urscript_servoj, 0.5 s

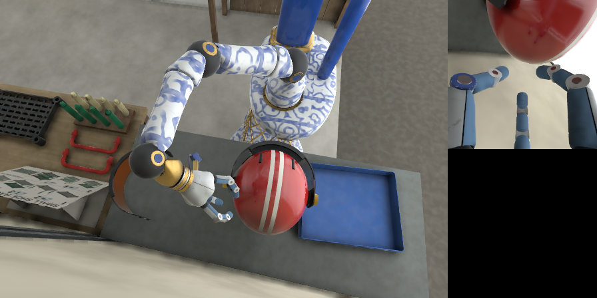R joints 65 60 83 65 -20 90 -82, 561 -124 341, 10 64 -76, 7 76 65, 45, tips 0 -30 146, 26 16 147, -27 15 146. Torso joints 512. Base. Camera 664 -81 1012, -35 -11 -93, -20 98 -4
servoj([1.1349, 1.0546, 1.4562, 1.1271, -0.3565, 1.5690, -1.4299])
rq_move(174)
set_thumb([0.000, -0.030, 0.146])
set_index([0.026, 0.016, 0.147])
set_middle([-0.027, 0.015, 0.146])
set_torso([0.512])
set_base([0.000, 0.000, 0.0000])

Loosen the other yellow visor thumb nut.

servoj([0.8163, 0.7221, 1.1605, 1.1840, -0.4279, 1.5118, -0.6234])
rq_move(175)
set_index([0.026, 0.015, 0.147])
set_middle([-0.026, 0.015, 0.147])
set_base([0.000, 0.000, -0.0007])
